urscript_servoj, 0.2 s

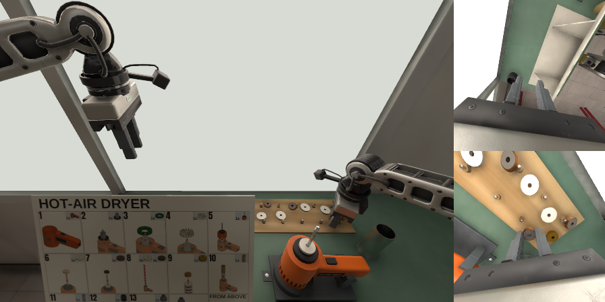R joints 71 44 -92 81 -102 73 -28, 491 -257 856, 0 0 -100, 92 -39 0, 24. L joints 109 59 -91 110 -76 101 -24, 401 259 1131, 0 0 -100, -97 -24 0, 28. Torso joints 472. Base. Head 9 37. Camera 126 14 1359, 78 13 -61, 16 -99 0
servoj([1.2379, 0.7691, -1.5982, 1.4189, -1.7728, 1.2814, -0.4909]) # right
rq_move(199) # right
servoj([1.8948, 1.0353, -1.5827, 1.9125, -1.3232, 1.7664, -0.4233]) # left
rq_move(189) # left
set_torso([0.472])
set_base([0.000, 0.000, 0.0000])
set_head([0.1629, 0.6507])

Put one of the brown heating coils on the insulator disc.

servoj([1.3079, 0.8159, -1.5932, 1.5626, -1.7480, 1.3596, -0.4059]) # right
rq_move(207) # right
servoj([1.8959, 1.0350, -1.5820, 1.9114, -1.3222, 1.7678, -0.4238]) # left
set_base([0.000, 0.000, -0.0001])
